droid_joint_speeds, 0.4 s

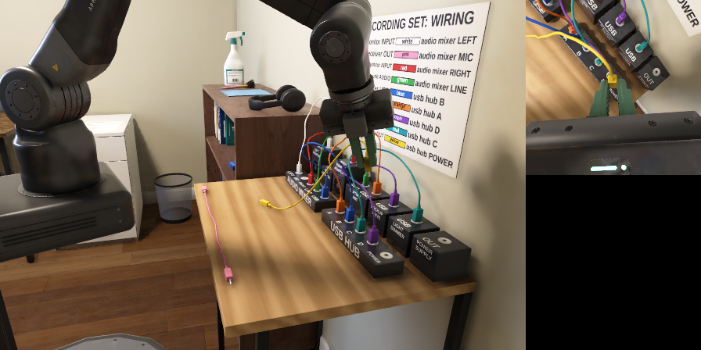R joints 44 45 72 26 49 -97, 514 -418 963, 43 5 -90, 57 -79 23, 11. Torso joints 478. Base. Camera 19 -835 1153, 52 79 -34, 84 -55 0

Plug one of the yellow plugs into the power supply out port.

[0.26, 0.73, -1.15, 0.58, 0.71, 0.14, 1.00, 0.000, 0.000, 0.000, 0.000]
